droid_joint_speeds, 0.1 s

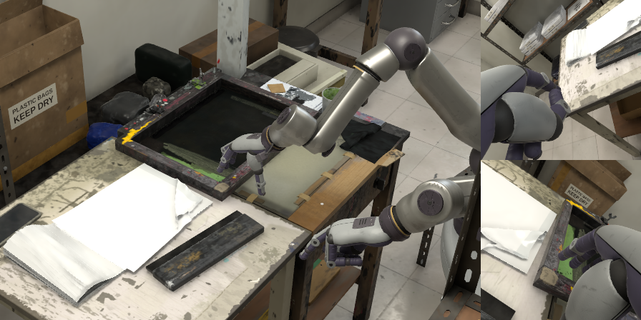R joints -9 37 106 -86 48 119, 623 -258 99, 6 -2 -100, 70 -71 6, 106, tips 16 -12 135, 28 115 137, 6 115 138, -18 116 134. L joints -14 0 125 -54 20 29, 478 229 256, 17 8 -98, -93 35 -13, 0, tips 36 -86 104, 29 -124 133, 5 -28 83, -11 -25 77. Camera 771 1292 1321, -7 -80 -60, -100 6 4

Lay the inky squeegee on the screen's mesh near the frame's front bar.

[-0.31, 0.49, -0.85, 0.61, 0.26, -0.35, 0.00, 0.000, 0.000, 0.000, 0.000, 0.000, 0.000, 0.000, 0.000, 0.000, 0.000, 0.000, 0.000, 0.00, 0.00, 0.00, 0.01, 0.00, -0.01, 1.00, 0.000, 0.000, 0.000, 0.000, 0.000, 0.000, 0.000, 0.000, 0.000, 0.000, 0.000, 0.000]
